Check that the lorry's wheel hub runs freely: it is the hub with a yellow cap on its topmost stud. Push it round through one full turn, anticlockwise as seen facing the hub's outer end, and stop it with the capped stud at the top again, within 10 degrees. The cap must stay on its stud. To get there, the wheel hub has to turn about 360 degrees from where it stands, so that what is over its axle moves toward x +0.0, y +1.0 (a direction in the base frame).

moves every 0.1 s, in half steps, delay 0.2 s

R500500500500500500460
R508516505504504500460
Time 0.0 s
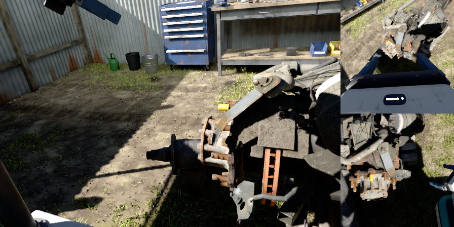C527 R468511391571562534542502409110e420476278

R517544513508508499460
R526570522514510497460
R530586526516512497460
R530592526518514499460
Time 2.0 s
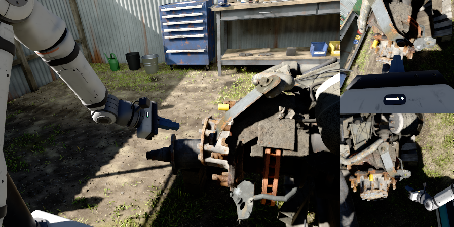C527 R497602415582552525494551414000e435492347

R528598522518512505500
R530596522520512506500
R530596524522512506500
R528590522520512504500
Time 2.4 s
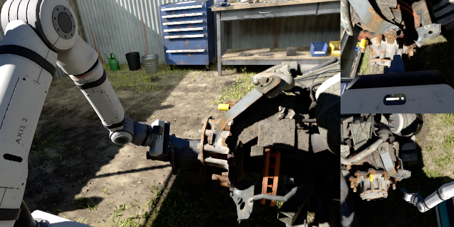C527 R503623419582551524484561423000e442507364

R525580518516510503500
R519562514514508503500
R513542507510504503500
R506524504506502500500
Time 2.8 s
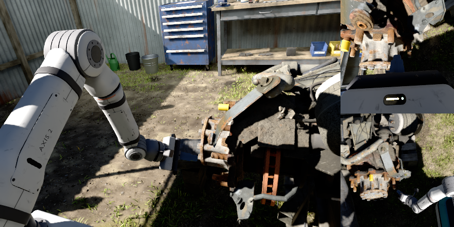C527 R509642424583551523476570433000e448524376

hold
hold
hold
R502500498
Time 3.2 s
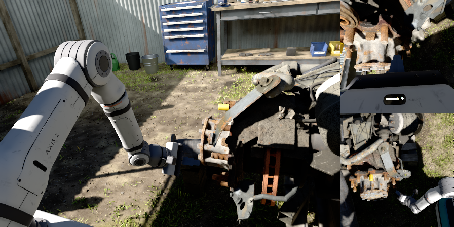C527 R511647425583550524475573437000e450530379

R516504497498500502500
R535506495
R547506492496500502500
R551504490
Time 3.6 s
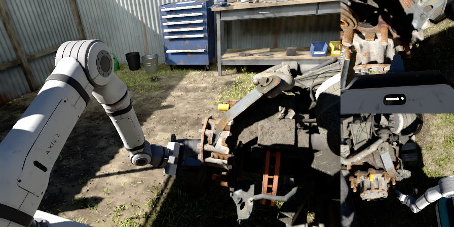C527 R513647424583551524474572436000e451530378

R549500494496500502500
R540496497
R524488500496500502500
R510480501494500502500
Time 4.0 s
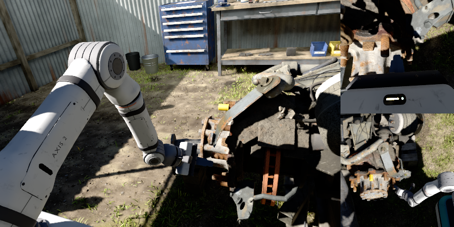C527 R523648423582552522473570434000e458531376

R502478504494500504500
R500476506492500503500
R501464508492500501500
R505450512494500500500
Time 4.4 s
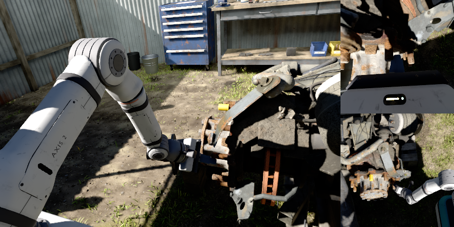C527 R525646423581555520472567431000e460529374

R507436519496500498500
R510424525496500496500
R513416533498500494500
R517410541500500494500
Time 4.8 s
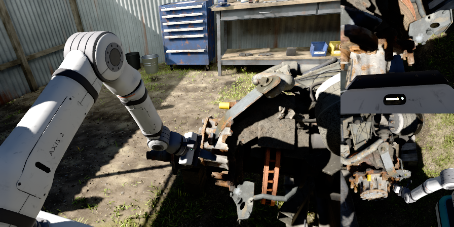C527 R526642423579560515469560426000e459526373

R520408554500500494500
R525408564500500494500
R530412581500498496500
R535420593500498496500
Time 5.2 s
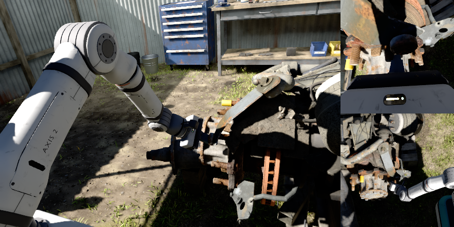C527 R529628431579560512468557424000e457521370

R537436597500498496500
R535454593500496498500
R526472576
R520486558
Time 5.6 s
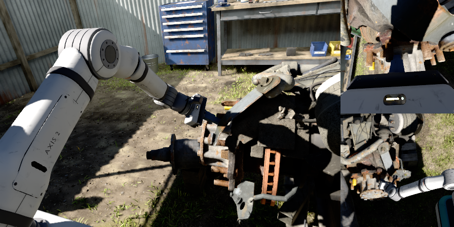C527 R536616447579561511468555423000e457524372

R511492537
R506496525
R503496516500498500500
R501496514
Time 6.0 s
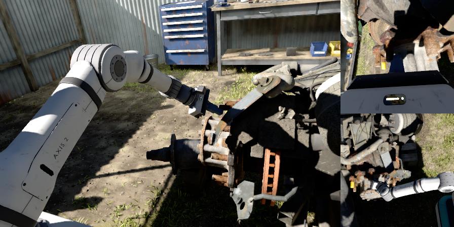C527 R540614457579560511469555423000e459533377

hold
hold
R480504498508498497500
R457514481515498493500
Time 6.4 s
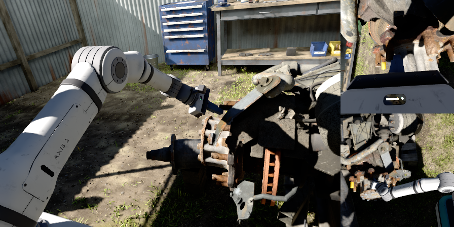C527 R540614457579561510468554422000e459534377

R441526457517498493500
R440536443515498493500
R443550435515500493500
R447558432514500495500
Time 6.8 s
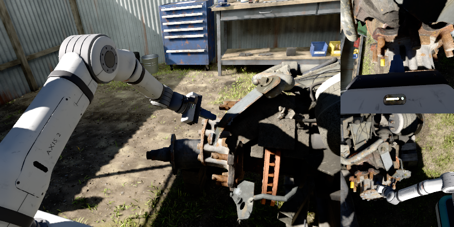C527 R532617453581557516471562427000e455527375

R457568434514500495500
R467578439514500495500
R474592450514500495500
R481596460514500495500
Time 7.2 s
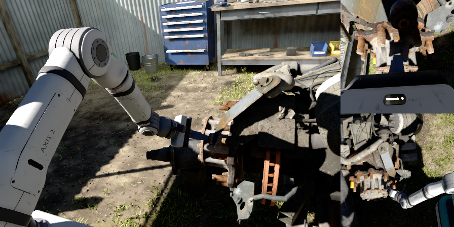C527 R521629439583551523474570434000e452523374

R488602473514500495500
R495606482514500495500
R505606490515500493500
R512602495515500493500
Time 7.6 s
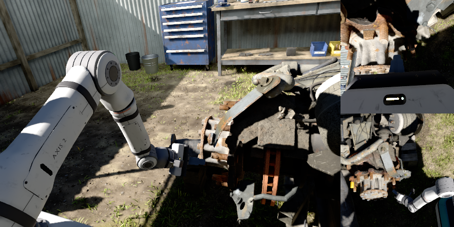C527 R516650429584546528477578442000e454536381

R524584496514500495500
R535560495514500495500
R541520491514500495500
R539490487512500495500
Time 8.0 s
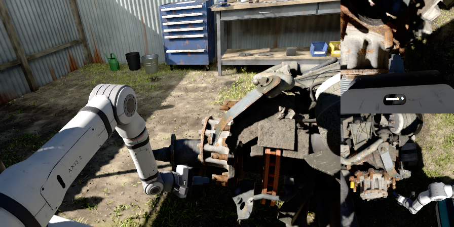C527 R519672428586539532480585451000e458559386

R525474486504500498500
R507476489496498502500
R497474492492498503500
R497472492492500503500
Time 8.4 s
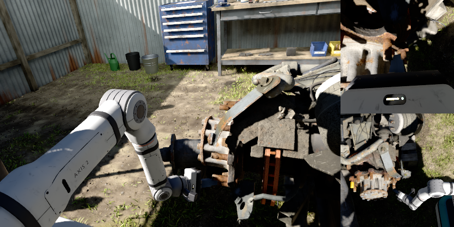C527 R526672425587534535483589457000e464562384

R497458490492502501500
R495444488490502499500
R495430490488502499500
R495416490486502501500
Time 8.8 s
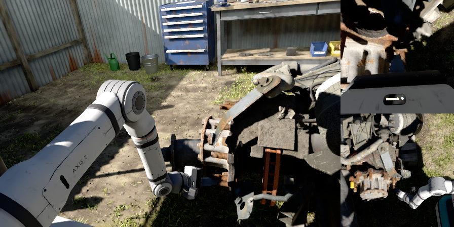C527 R526670423585542532478583449000e464556382

R496402494484500501500
R500392500480500502500
R503384510476502504500
R508378521474502504500
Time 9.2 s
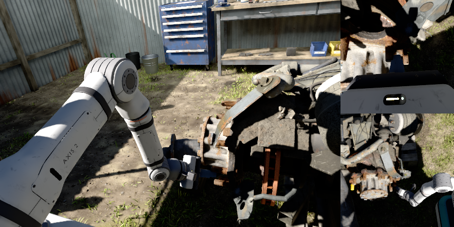C527 R524657420582550526474574438000e462541379

R513378535480500502500
R518380548490500497500
R525388562496500496500
R528398572498500496500
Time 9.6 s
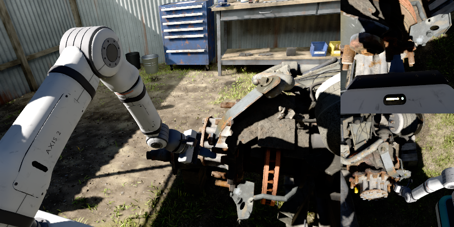C527 R526637424579560515469559426000e458523371

R533412585500500496500
R537426595500498496500
R538444601
R538462601502496498500
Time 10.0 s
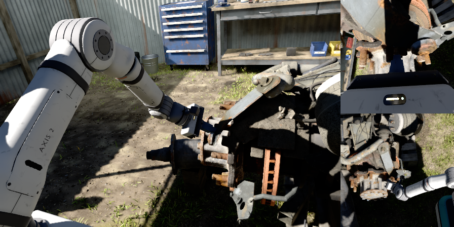C527 R531620437579561511468556424000e456519369

R531482587
R523496568502496498500
R515502543500498500500
R508498525
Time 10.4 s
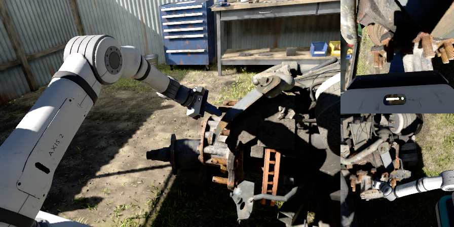C527 R538613454579560512469556423000e458528374

R505498512
hold
hold
R479520486508498495500
R453542462515498493500
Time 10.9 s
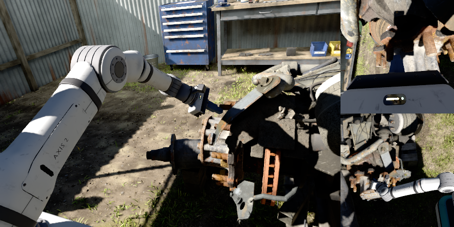C527 R539614458579561511468555423000e459533377

R436556441517498493500
R437558437517498493500
R438564441517500493500
R442568447517500493500
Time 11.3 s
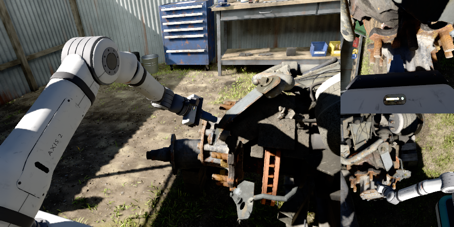C527 R533619452581557516471561426000e455527375

R449580454516500495500
R455588462516500495500
R464596473517500493500
R475602482517500493500
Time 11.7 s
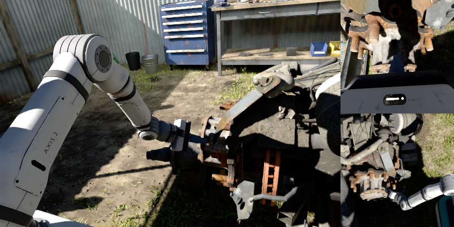C527 R518636438583550524475572435000e452528377

R489604487516500495500
R503602488516500495500
R522594482517500493500
R540578475517500493500
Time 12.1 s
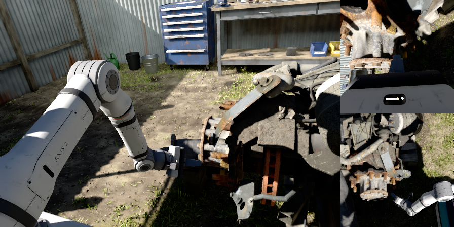C527 R513655434585544529478579443000e452545385

R559540468517500493500
R567504467514500495500
R544484473504500498500
R513478483496500502500
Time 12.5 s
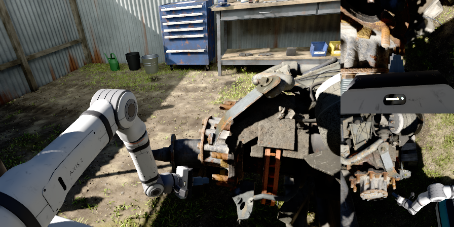C527 R521674429587535534482588455000e459563386

R497474490492500501500
R495476492492500503500
R495464492492500501500
R495450492490500501500
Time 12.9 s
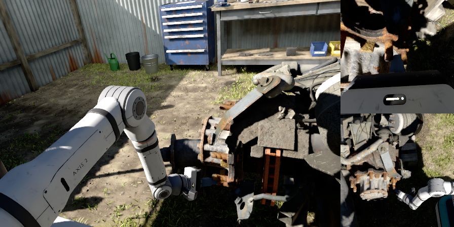C527 R526671424587536534481587455000e464559383

R495432490488500501500
R495414490486500501500
R496396494484502501500
R500386502482502503500
